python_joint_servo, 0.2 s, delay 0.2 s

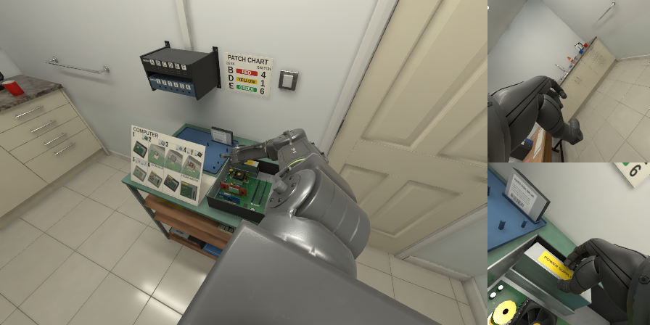R joints 31 64 -66 59 24 -51 112, 425 -659 96, 6 -17 -98, 18 -97 18, 27, tips 12 17 104, 17 56 104, 4 58 105, -10 59 102, -23 74 92. L joints 13 53 -8 126 29 -64 27, 530 301 378, 41 8 -91, -90 15 -40, 28, tips 13 -11 91, 13 -67 92, 5 -36 62, -8 -34 55, -18 -33 50. Torso joints 923. Base. Head -60 46. Camera 93 -70 774, 35 -61 -72, -87 -50 0
right.servo_j([0.544, 1.122, -1.156, 1.037, 0.411, -0.894, 1.954])
right.gripper.move(0.027)
right.move_thumb(0.012, 0.017, 0.104)
right.move_index(0.017, 0.056, 0.104)
right.move_middle(0.004, 0.058, 0.105)
right.move_ring(-0.010, 0.059, 0.102)
right.move_little(-0.023, 0.074, 0.092)
left.servo_j([0.221, 0.931, -0.140, 2.206, 0.507, -1.121, 0.464])
left.gripper.move(0.028)
left.move_thumb(0.013, -0.011, 0.091)
left.move_index(0.013, -0.067, 0.092)
left.move_middle(0.005, -0.036, 0.062)
left.move_ring(-0.008, -0.034, 0.055)
left.move_little(-0.018, -0.033, 0.050)
torso.move(0.923)
base.move(0.000, 0.000, 0.000)
head.move(-1.051, 0.799)

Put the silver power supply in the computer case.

right.servo_j([0.545, 1.135, -1.153, 1.054, 0.416, -0.902, 1.950])
right.gripper.move(0.031)
right.move_thumb(0.012, 0.016, 0.104)
right.move_index(0.017, 0.063, 0.105)
right.move_middle(0.004, 0.063, 0.106)
right.move_ring(-0.010, 0.063, 0.102)
right.move_little(-0.023, 0.075, 0.092)
left.servo_j([0.222, 0.931, -0.141, 2.207, 0.507, -1.122, 0.464])
left.gripper.move(0.029)
head.move(-1.049, 0.799)
